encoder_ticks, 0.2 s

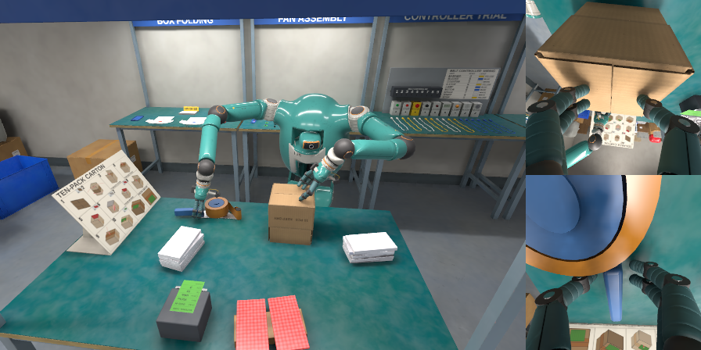R joints 108 58 -119 68 100 -56 8, 614 -386 26, 11 -24 -96, 91 41 0, 45, tips 0 -32 145, 12 30 147, -12 31 147. L joints 87 59 -53 91 -76 70 63, 558 84 206, 7 -57 -82, 97 24 -8, 66, tips 0 42 145, 12 -41 147, -12 -41 146. Torso joints 433. Base. Camera 1474 288 765, -82 -33 -46, -37 93 -1
3272,2707,695,2824,3182,1412,2138,45,0,-32,145,12,30,147,-12,31,147,3040,2717,1446,3084,1184,2846,2766,66,0,42,145,12,-41,147,-12,-41,146,433,0,0,2048

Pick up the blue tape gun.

3273,2707,696,2822,3183,1410,2136,36,0,-27,145,12,25,147,-12,26,147,3035,2713,1440,3081,1177,2843,2765,74,0,47,145,12,-48,148,-12,-42,147,433,0,0,2048
